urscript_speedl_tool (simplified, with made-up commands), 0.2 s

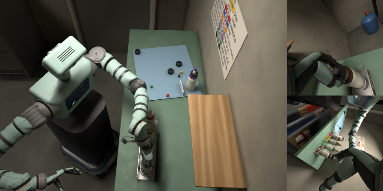R -306 1059 239, 76 53 -37, 44 0 90, 81, tips 13 -10 103, 18 89 104, 3 90 105. L 19 1118 364, 0 100 0, -52 0 85, 37, tips 13 -14 105, 20 -64 105, 6 -64 105. Base. Camera 1306, 0 83 55, 100 0 0

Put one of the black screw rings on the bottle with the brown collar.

right: speedl(in_tool([0.000, 0.000, 0.000, 0.00, 0.00, 0.00]), a=5)
right: rq_move(0)
right: set_thumb([0.000, 0.000, 0.000])
right: set_index([0.000, 0.000, 0.000])
right: set_middle([0.000, 0.000, 0.000])
left: speedl(in_tool([-0.001, 0.001, 0.018, 0.00, 0.00, 0.00]), a=5)
left: rq_move(185)
left: set_thumb([0.000, 0.000, 0.000])
left: set_index([0.000, 0.000, 0.000])
left: set_middle([0.000, 0.000, 0.000])
set_base([0.000, 0.000, 0.00])
